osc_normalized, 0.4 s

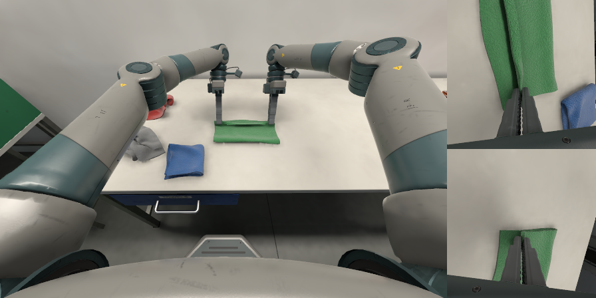R 646 -217 830, -53 0 -85, -85 0 53, 4. L 649 19 830, -53 -1 -85, -85 0 53, 4. Base. Head 0 52. Camera 133 -1 1291, 61 0 -79, 0 -100 0

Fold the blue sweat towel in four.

[0.001, 0.001, -0.002, 0.002, -0.003, 0.001, 0.72, 0.000, 0.000, 0.000, 0.000, 0.000, 0.000, 0.72, 0.000, 0.000, 0.000, 0.000, 0.000]
